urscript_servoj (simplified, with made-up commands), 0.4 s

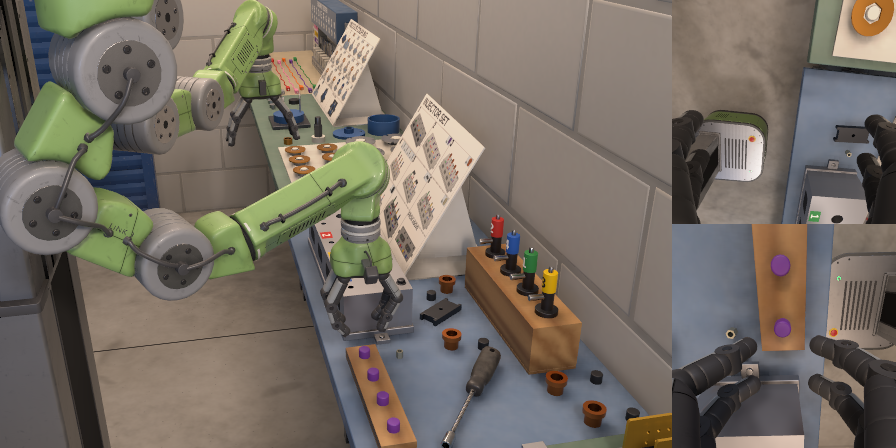R joints -24 -37 76 65 132 132 -25, 389 -57 73, 0 0 -100, -100 -1 0, 42, tips 18 -29 146, 18 29 146, -18 29 146, -18 -29 146. L joints 60 -11 85 43 111 159 -124, 295 569 200, 0 0 -100, 100 9 0, 126, tips 18 74 147, 18 -74 147, -18 -74 147, -18 74 147. Torso joints 737. Base. Camera 185 -1029 682, 16 90 -41, 98 -18 -2
right: servoj([-0.4218, -0.6425, 1.3313, 1.1386, 2.3022, 2.3052, -0.4279])
right: rq_move(170)
right: set_thumb([0.018, -0.029, 0.146])
right: set_index([0.018, 0.029, 0.146])
right: set_middle([-0.018, 0.029, 0.146])
right: set_ring([-0.018, -0.029, 0.146])
left: servoj([1.0499, -0.1964, 1.4905, 0.7440, 1.9350, 2.7686, -2.1722])
left: rq_move(0)
left: set_thumb([0.018, 0.074, 0.147])
left: set_index([0.018, -0.074, 0.147])
left: set_middle([-0.018, -0.074, 0.147])
left: set_ring([-0.018, 0.074, 0.147])
set_torso([0.737])
set_base([0.000, 0.000, 0.0000])

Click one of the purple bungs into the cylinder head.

right: servoj([-0.4147, -0.6012, 1.2206, 1.1439, 2.3705, 2.1985, -0.3668])
right: rq_move(216)
right: set_thumb([0.018, -0.017, 0.146])
right: set_index([0.018, 0.016, 0.146])
right: set_middle([-0.018, 0.016, 0.146])
right: set_ring([-0.018, -0.016, 0.146])
left: servoj([1.0496, -0.1948, 1.4890, 0.7435, 1.9352, 2.7682, -2.1717])
set_base([0.000, 0.000, -0.0002])
